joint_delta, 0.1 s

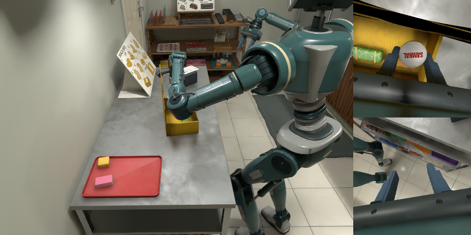R joints 67 47 -51 87 102 -91 -54, 505 -193 1019, -3 56 -83, 100 3 -2, 55. L joints 46 50 -42 102 55 -106 96, 472 326 902, 8 15 -99, 88 -47 0, 46. Torso joints 398. Base. Camera -419 884 1533, 68 -44 -58, -56 -83 -4

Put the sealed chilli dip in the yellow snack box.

L459494485478468555494498 B500500500
